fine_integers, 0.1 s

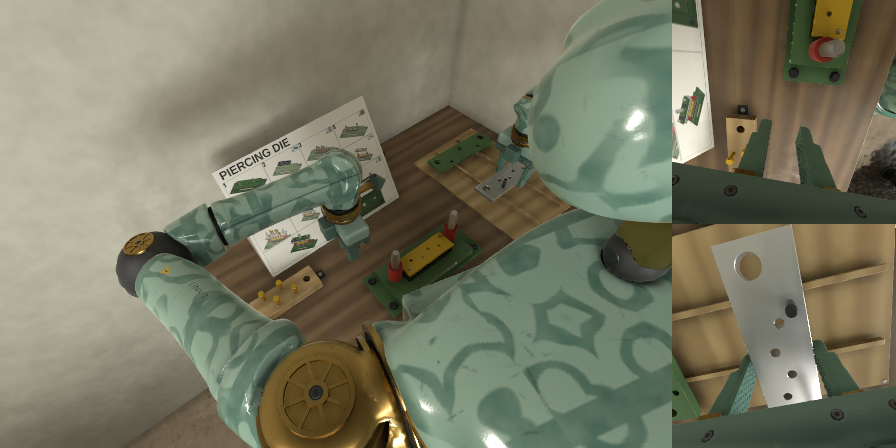R 492 -371 62, 0 0 -100, -96 -27 0, 58. L 379 124 173, 0 0 -100, -99 -13 0, 28. Base. Camera -12 215 779, 60 -12 -79, -33 -94 -12
49200,-37098,6188,-24993,19033,9,5790,37942,12373,17349,-23597,20732,13,2757,0,0,0

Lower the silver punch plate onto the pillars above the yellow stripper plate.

47577,-33764,11036,-24980,19016,11,4761,39006,16913,15528,-23248,21126,36,2757,-4,3,1
